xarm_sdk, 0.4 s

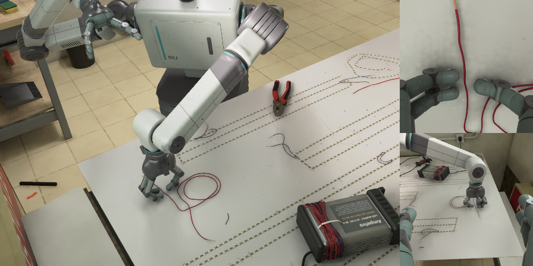R 437 -134 329, 66 65 -37, 71 -71 0, 126, tips 0 -75 146, 12 74 147, -12 74 147. L 678 47 4, 0 0 -100, -74 67 0, 15, tips 0 17 129, 12 -15 130, -12 -16 130. Camera 1434 401 875, -74 -23 -63, -24 97 -7
right.set_servo_cartesian([436.8, -134.1, 329.1, 179.7, -68.0, 45.1])
right.set_gripper_position(850)
right.move_thumb(0.0, -74.9, 145.6)
right.move_index(11.5, 73.6, 146.7)
right.move_middle(-11.5, 73.6, 146.7)
left.set_servo_cartesian([677.9, 47.4, 4.0, -179.8, 0.0, -132.2])
left.set_gripper_position(104)
left.move_thumb(0.0, 17.0, 129.2)
left.move_index(11.5, -15.5, 130.3)
left.move_middle(-11.5, -15.7, 130.4)

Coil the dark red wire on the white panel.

right.set_servo_cartesian([437.4, -134.4, 328.9, 179.7, -68.0, 45.2])
left.set_servo_cartesian([677.9, 47.5, 2.1, -179.8, 0.1, -132.3])
left.set_gripper_position(29)
left.move_thumb(0.0, 11.0, 129.2)
left.move_index(11.5, -10.5, 130.3)
left.move_middle(-11.5, -9.7, 130.3)
